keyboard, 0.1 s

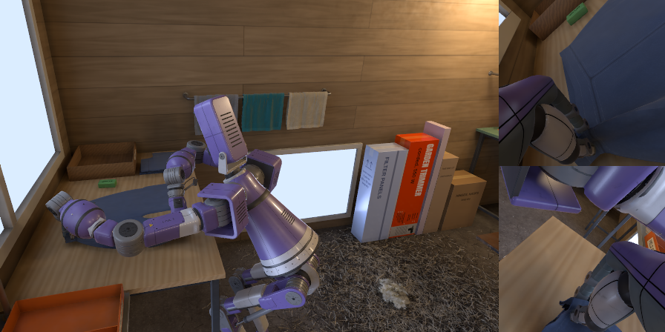R -240 778 1116, 0 100 0, 27 0 -96, 0, tips 14 36 124, 21 50 125, 3 50 125, -13 47 122. L -678 800 1110, -10 99 -3, 35 1 -93, 1, tips 16 -35 125, 21 -52 126, 1 -50 126, -12 -47 122. Base. Camera 837, 1 40 92, 100 -2 0

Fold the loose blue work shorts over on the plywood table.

R> a1 r10 w3 L> r4 w1 x1
